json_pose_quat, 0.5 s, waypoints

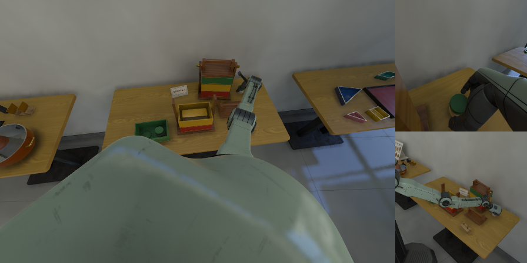R 862 314 793, 5 44 -90, 99 -12 0, 44, tips 19 13 149, 19 99 150, 8 52 89, -14 48 80. Head 43 63. Camera 77 43 1528, 34 31 -89, 68 -73 0
{"arm": {"position": [0.862, 0.314, 0.793], "rotation": [0.150, -0.731, -0.644, -0.169], "gripper": 0.044, "thumb": [0.019, 0.013, 0.149], "index": [0.019, 0.099, 0.150], "middle": [0.008, 0.052, 0.089], "ring": [-0.014, 0.048, 0.080]}, "head": [0.749, 1.091]}

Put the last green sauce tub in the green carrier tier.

{"arm": {"position": [0.861, 0.314, 0.793], "gripper": 0.031, "thumb": [0.019, 0.022, 0.149], "index": [0.019, 0.089, 0.150]}}
